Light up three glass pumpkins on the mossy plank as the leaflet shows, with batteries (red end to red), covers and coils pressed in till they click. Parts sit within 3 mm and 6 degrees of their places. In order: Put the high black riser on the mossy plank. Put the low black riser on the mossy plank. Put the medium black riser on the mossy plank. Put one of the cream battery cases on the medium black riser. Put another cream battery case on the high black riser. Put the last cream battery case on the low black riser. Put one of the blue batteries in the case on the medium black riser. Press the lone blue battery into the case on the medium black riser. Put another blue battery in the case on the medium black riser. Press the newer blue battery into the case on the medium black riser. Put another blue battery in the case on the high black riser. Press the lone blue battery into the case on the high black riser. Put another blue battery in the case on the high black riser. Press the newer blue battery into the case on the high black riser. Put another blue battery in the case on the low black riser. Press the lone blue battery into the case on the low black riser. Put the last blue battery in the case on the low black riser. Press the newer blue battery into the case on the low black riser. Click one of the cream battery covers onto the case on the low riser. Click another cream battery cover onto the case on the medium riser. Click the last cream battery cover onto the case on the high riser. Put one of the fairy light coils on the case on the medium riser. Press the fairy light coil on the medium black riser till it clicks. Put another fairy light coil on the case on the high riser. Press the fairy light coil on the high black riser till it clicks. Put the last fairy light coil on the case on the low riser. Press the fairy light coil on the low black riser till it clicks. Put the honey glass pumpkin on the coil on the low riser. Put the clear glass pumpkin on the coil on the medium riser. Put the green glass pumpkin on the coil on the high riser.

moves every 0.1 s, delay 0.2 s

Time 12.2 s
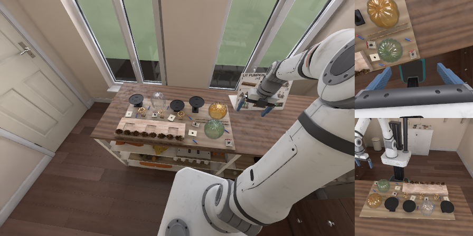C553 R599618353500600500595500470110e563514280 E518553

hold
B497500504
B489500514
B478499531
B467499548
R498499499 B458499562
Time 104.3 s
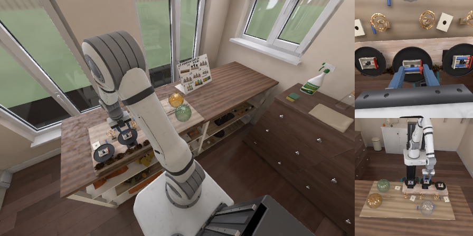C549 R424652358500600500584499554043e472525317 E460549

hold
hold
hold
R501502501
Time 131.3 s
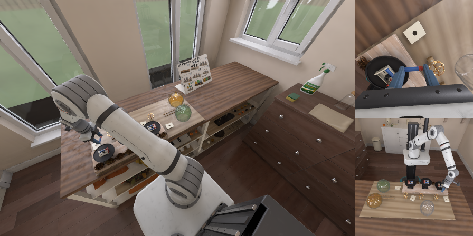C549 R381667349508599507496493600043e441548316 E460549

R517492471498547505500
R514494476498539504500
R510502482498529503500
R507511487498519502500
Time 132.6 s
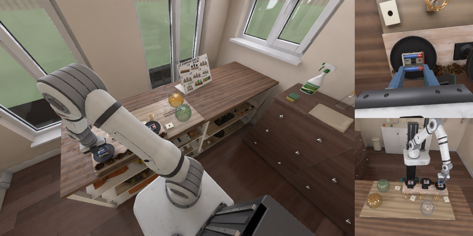C549 R392669330500600500585500552043e447538308 E460549

R500505501
R500506500
hold
hold
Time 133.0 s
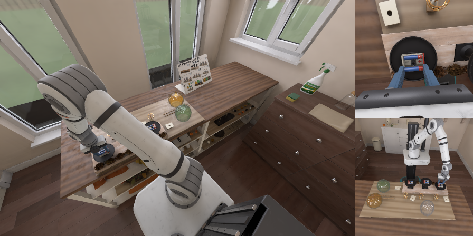C549 R392671330500600500585500552043e447539309 E460549

hold
R501500500500500500510
R501500500500500500507
R500500500
hold
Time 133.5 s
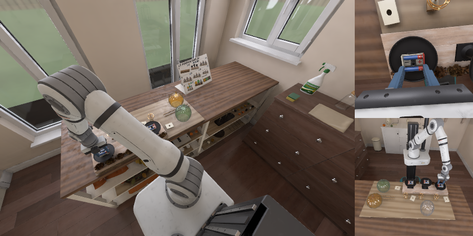C549 R392671330500600500585500552043e446539309 E460549

hold
hold
R500496500
R501493500500500500470
R501494499
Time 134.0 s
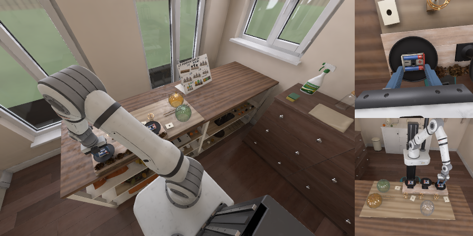C549 R392671330500600500585500552050e446539309 E460549

hold
hold
hold
hold
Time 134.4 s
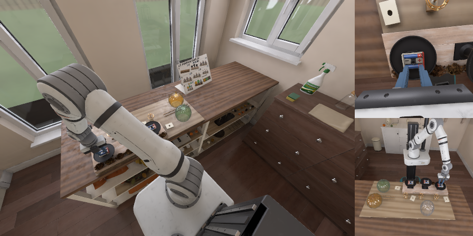C549 R392670330500600500585500552020e447538308 E460549

hold
R500502500
R500504500
R500506500
R500506500
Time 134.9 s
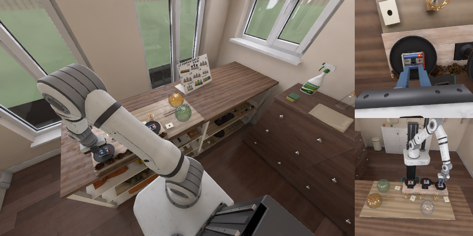C549 R392670330500600500585500552020e447538308 E460549

R500506500
R500506500
R500505500
hold
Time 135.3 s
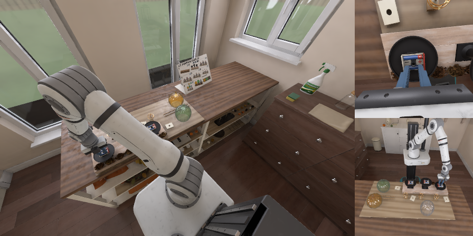C549 R392672330499600500585500552020e446540309 E460549

hold
R500494500
R499485501499500500504
R493482506500499500500
R486487511500499500512
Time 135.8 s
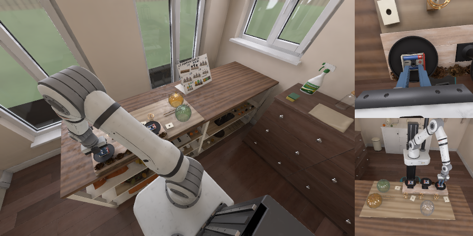C549 R392672330500600500585500552020e446539309 E460549

R475498518500498500500
R467507525500497500512
R459512531500496500500
R455513533500495500510
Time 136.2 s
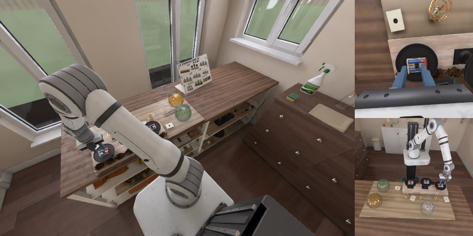C549 R386667334500600500584500554032e446540310 E460549

R458514531500496500500
R466515526500497500503
R476522518501498501500
R484528511501498501500
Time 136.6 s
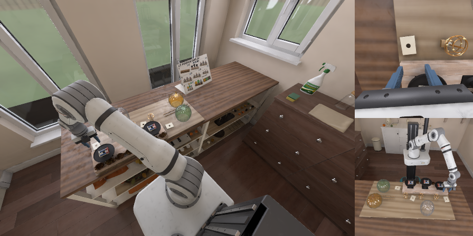C549 R369672347500600499581500559051e436556318 E460549

R492526505
R498518501
R501508500
hold
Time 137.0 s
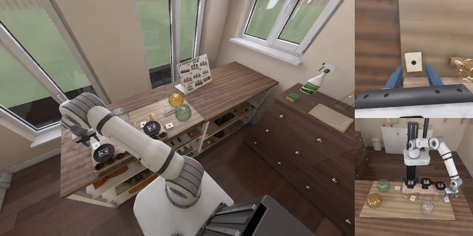C549 R361682353500600500579500561054e430568321 E460549

R500500500
hold
R500501499
R500509499
R500516500
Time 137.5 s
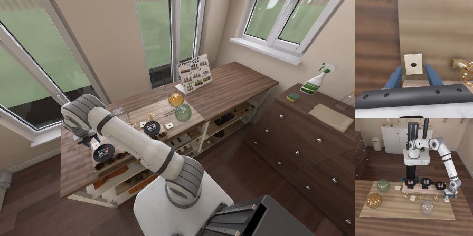C549 R361684353500600500579500561054e429569322 E460549

R500517500
R500513500
R500507499
R500502500
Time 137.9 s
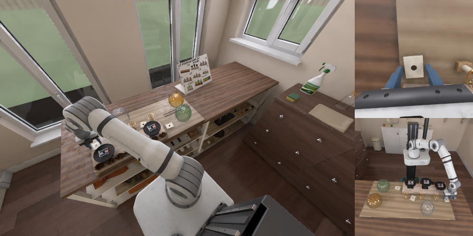C549 R361690353500600500579500561054e428573322 E460549

hold
R500499500500501500480
R500500500
R500500500500500500500
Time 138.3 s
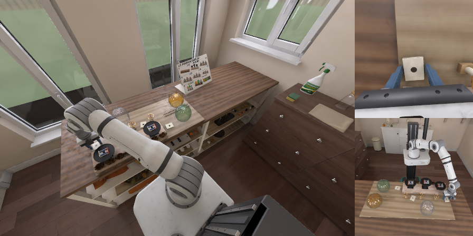C549 R361692353500600500579500561054e427574322 E460549

hold
hold
hold
hold
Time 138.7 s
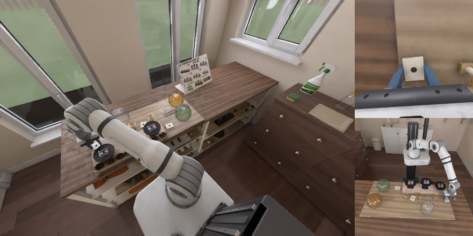C549 R361692353500600500579500561046e427574323 E460549

hold
R500489500
R501477499500499500500
R504464497500495500500
R509460494500489500500
R516463489500477499500
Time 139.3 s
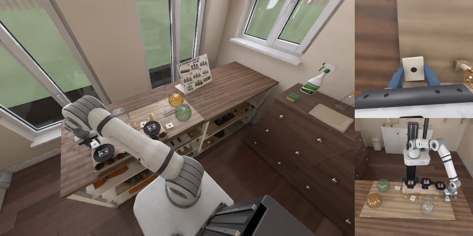C549 R361685352500600500579500562046e428571322 E460549

R524471483500466499500
R530475479500457499500
R535475476500451499500
R536475475500449500500
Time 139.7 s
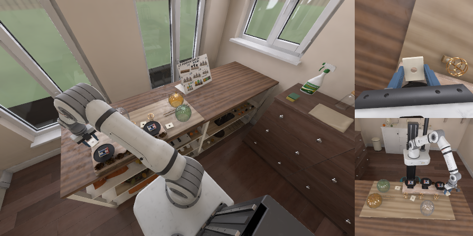C549 R369671347500600500550500587046e435557318 E460549

R535477476500450500500
R530480480500457499500
R524485484500465499500
R517497488500474499500
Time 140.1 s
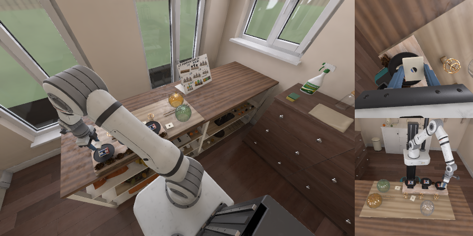C549 R383661337499600500480500598046e446541311 E460549

R511508492500483499500
R505514496500491500500
R502515499500497500500
R501509500
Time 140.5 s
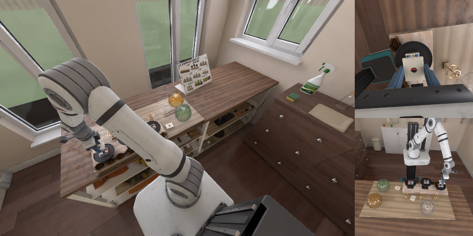C549 R390661333500600500449500586046e451535308 E460549

hold
hold
hold
R500506500
R500513500
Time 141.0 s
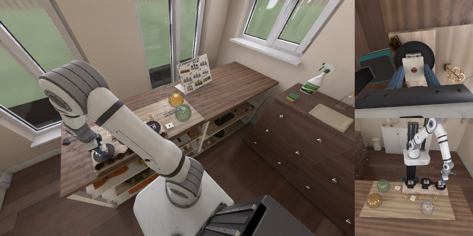C549 R390664333500600500448500585046e449537309 E460549

R500516500
R500514500
R500510500
R500507500
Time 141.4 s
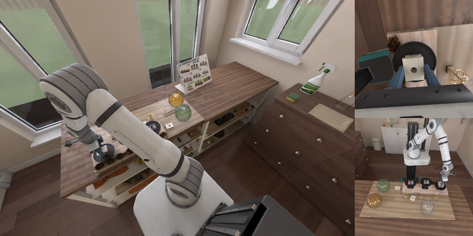C549 R390668333500600500448500585046e447539310 E460549

R500506500
R500506500
R500506500
R500506500
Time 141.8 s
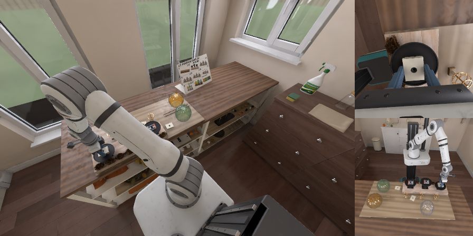C549 R390672333500600500448500585046e445541310 E460549

R500506500
hold
hold
R500503500500501500510
